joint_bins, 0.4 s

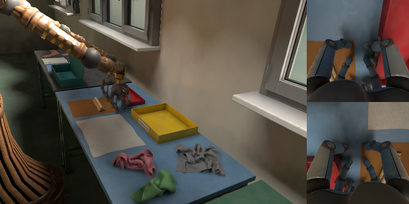R joints 25 55 -97 67 59 -71 -83, 713 -93 28, 0 0 -100, -66 75 0, 60, tips 0 -39 179, 40 0 179, 0 40 179, -40 0 179. L joints 26 59 -102 65 65 -68 -91, 726 117 28, 0 0 -100, 75 66 0, 60, tips 0 40 179, 39 0 179, 0 -39 179, -40 0 179. Torso joints 546. Base. Camera 49 -1652 808, 48 78 -40, 87 -50 6

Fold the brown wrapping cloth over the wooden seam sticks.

126 127 128 124 128 130 126 78 128 128 128 128 128 128 128 128 128 128 128 128 126 126 128 124 128 130 126 79 128 128 128 128 128 128 128 128 128 128 128 128 128 128 128 128
